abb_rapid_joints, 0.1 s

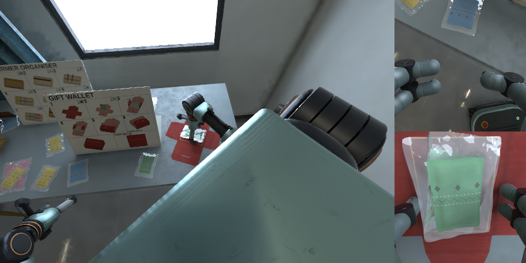R joints 1 15 93 14 -94 58, 424 -324 801, 0 -1 -100, 55 -84 1, 87, tips 0 -53 146, 12 52 147, -12 51 147. L joints -13 15 124 17 -75 87, 468 253 934, 56 -12 -82, -21 -98 0, 40, tips 0 29 130, 12 -28 131, -12 -28 131. Torso joints 803. Base. Camera 102 -45 1548, 37 -34 -87, -68 -74 0
T_ROB_R: MoveAbsJ [0.8,14.7,93.2,14.4,-93.7,57.7], vmax, fine, tool0;
T_ROB_R: g_MoveTo 87.4;
T_ROB_R: Set_thumb [0.0,-52.9,146.3];
T_ROB_R: Set_index [11.5,51.9,147.3];
T_ROB_R: Set_middle [-11.5,51.4,147.0];
T_ROB_L: MoveAbsJ [-12.7,14.8,124.2,17.2,-75.2,86.9], vmax, fine, tool0;
T_ROB_L: g_MoveTo 39.9;
T_ROB_L: Set_thumb [0.0,29.2,129.8];
T_ROB_L: Set_index [11.5,-27.8,130.5];
T_ROB_L: Set_middle [-11.5,-27.8,130.5];
Set_torso [803.1];
Set_base [0.0,0.0,0.0];

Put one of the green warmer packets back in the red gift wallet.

T_ROB_R: MoveAbsJ [0.6,14.5,93.6,14.2,-93.8,57.8], vmax, fine, tool0;
T_ROB_R: g_MoveTo 106.8;
T_ROB_R: Set_thumb [0.0,-62.4,145.8];
T_ROB_R: Set_index [11.5,61.5,146.8];
T_ROB_R: Set_middle [-11.5,61.8,146.5];
T_ROB_L: g_MoveTo 40.1;
T_ROB_L: Set_thumb [0.0,29.1,129.8];
T_ROB_L: Set_index [11.5,-28.3,130.7];
T_ROB_L: Set_middle [-11.5,-28.3,130.7];
Set_base [0.1,0.2,0.0];
